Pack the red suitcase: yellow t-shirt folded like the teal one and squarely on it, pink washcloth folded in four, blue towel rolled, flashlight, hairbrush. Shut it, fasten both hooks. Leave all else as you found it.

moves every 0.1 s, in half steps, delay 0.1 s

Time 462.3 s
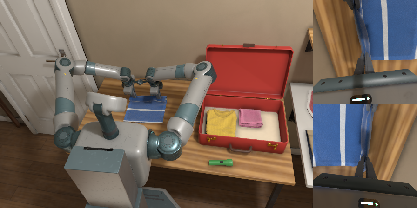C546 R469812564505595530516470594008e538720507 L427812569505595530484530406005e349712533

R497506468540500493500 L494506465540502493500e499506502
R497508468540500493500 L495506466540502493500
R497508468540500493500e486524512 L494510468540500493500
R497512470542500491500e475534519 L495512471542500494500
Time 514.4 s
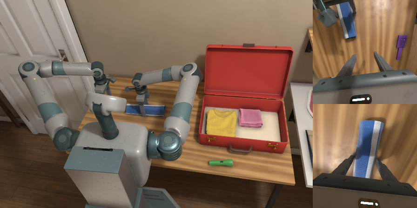C546 R445821545500600500514500599076e521727516 L393788535500600500483500402071e314700513

hold
R501498498500500500490
R501496498500500500490
R501494498500500500490
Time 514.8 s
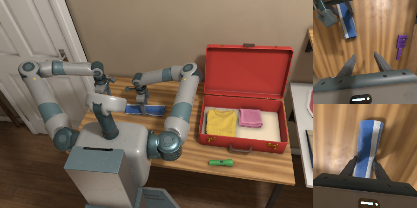C546 R445821545500600500514500599060e521727516 L393788535500600500483500402071e314700513

R501490498500500500490
R501490498500500500490
R501488498500500500490
R501490498500500500490
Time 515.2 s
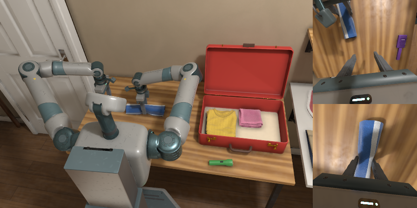C546 R445820545500600500514500599042e521727516 L393788535500600500483500402071e314700513

R501490498500500500490
R501490498500500500490
R501492498500500500490
R501494498500500500490
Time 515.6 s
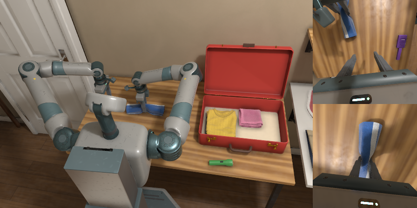C546 R446819545500600500514500599026e521726515 L393788535500600500483500402071e314700513

hold
hold
hold
R504474495
R508448493e509466492
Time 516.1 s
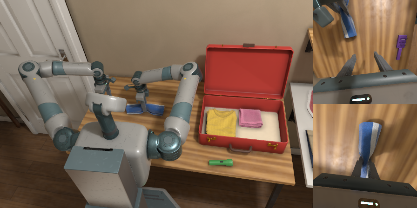C546 R446818545500600499514501599019e521726515 L393788535500600500483500402071e314700513

R510426493
R513420492
R513420492
R513420492
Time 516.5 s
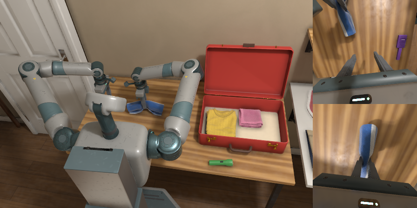C546 R447809544500600500514500599019e523719514 L393788535500600500483500402071e314699513

R513420492
R512426491e509458484
R508446493
hold
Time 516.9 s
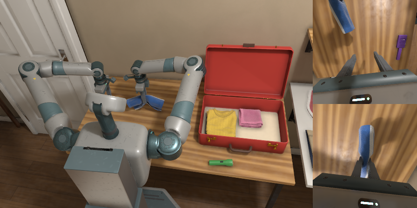C546 R449796543500600500514500599019e526712511 L393788535500600500483500402071e314700513

hold
hold
R501498498
hold
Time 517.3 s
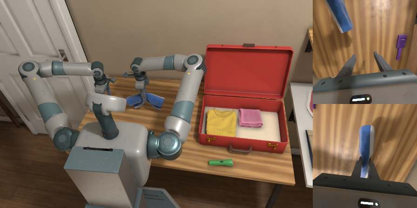C546 R449793543500600499514501599019e526710510 L393788535500600500483500402071e314700513

hold
hold
hold
hold
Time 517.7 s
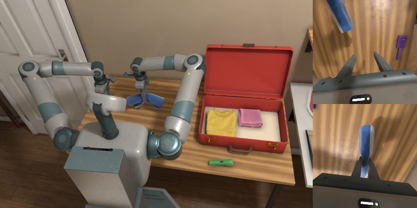C546 R449793543500600499514501599019e526710510 L393788535500600500483500402071e314700513

hold
hold
hold
hold
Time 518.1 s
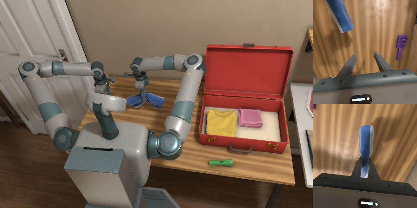C546 R449793543500600499514501599019e526710510 L393788535500600500483500402071e314700513

hold
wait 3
R514482491502512501500
R525464484502524501500
R536450479502534501500
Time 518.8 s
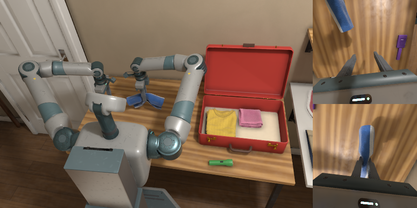C546 R450792542500600500517500599019e526709510 L393788535500600500483500402071e314700513

R537448478500538500500
R537452478500538500500
R536456479500538500500
R534462478500538500500e529468472
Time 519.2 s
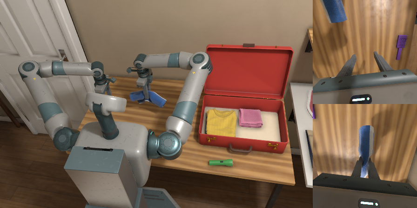C546 R456784539500600500537500593019e532704505 L393788535500600500483500402071e314700513

R536468479500538500500
R534474478498538499500
R534478478498538499500
R533482480498538499500
